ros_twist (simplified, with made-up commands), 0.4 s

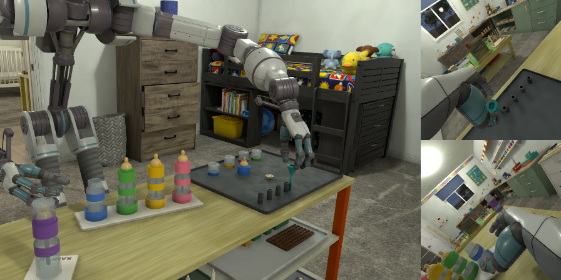R 505 -297 97, 64 73 -25, 75 -66 -1, 72, tips 22 12 153, 29 105 154, 6 104 154. L 821 362 113, -1 0 -100, -93 37 1, 49, tips 22 -25 153, 30 -93 154, 6 -95 154. Base. Camera 1442 -705 509, -66 70 -27, 72 69 4

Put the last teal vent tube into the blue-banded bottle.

right_twist: {linear: {x: 0.000, y: 0.000, z: 0.000}, angular: {x: 0.00, y: 0.00, z: 0.00}}
right_gripper: {position: 0.072}
right_thumb: {thumb_x: 0.000, thumb_y: 0.000, thumb_z: 0.000}
right_index: {index_x: 0.000, index_y: 0.000, index_z: 0.000}
right_middle: {middle_x: 0.000, middle_y: 0.000, middle_z: 0.000}
left_twist: {linear: {x: 0.000, y: 0.000, z: -0.023}, angular: {x: 0.00, y: 0.00, z: 0.00}}
left_gripper: {position: 0.052}
left_thumb: {thumb_x: -0.001, thumb_y: 0.001, thumb_z: -0.001}
left_index: {index_x: 0.000, index_y: -0.001, index_z: -0.001}
left_middle: {middle_x: 0.000, middle_y: 0.000, middle_z: 0.000}
cmd_vel: {linear: {x: 0.000, y: 0.000}, angular: {z: 0.000}}
